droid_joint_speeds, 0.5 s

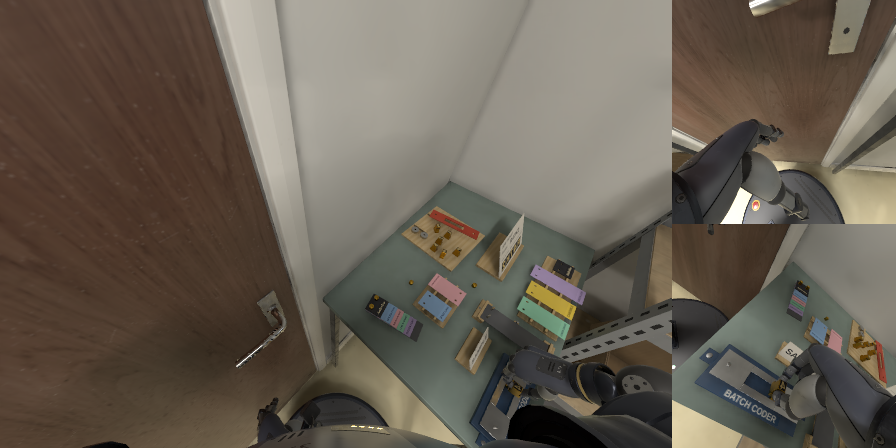R joints -49 20 44 128 65 -81 -60, 176 -409 71, -16 -13 -98, 74 64 -21, 2, tips 15 35 124, 16 60 125, 7 44 63, -10 42 56, -22 41 51. L joints -39 18 -53 122 125 84 -47, 166 88 -5, 29 -31 -91, -40 -90 18, 96, tips 15 12 123, 21 -106 124, 4 -106 125, -13 -107 122, -28 -104 102. Torso joints 846. Base. Camera 128 -5 696, 66 -4 -75, -7 -100 0

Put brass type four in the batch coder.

[0.01, -0.02, -0.05, -0.05, -0.04, 0.05, -0.04, 1.00, 0.000, 0.000, 0.000, 0.000, 0.000, 0.000, 0.000, 0.000, 0.000, 0.000, 0.000, 0.000, 0.000, 0.000, 0.000, 0.00, 0.00, 0.00, 0.00, 0.00, 0.00, 0.00, 0.00, 0.000, 0.000, 0.000, 0.000, 0.000, 0.000, 0.000, 0.000, 0.000, 0.000, 0.000, 0.000, 0.000, 0.000, 0.000, 0.000, 0.000, 0.000, 0.000]
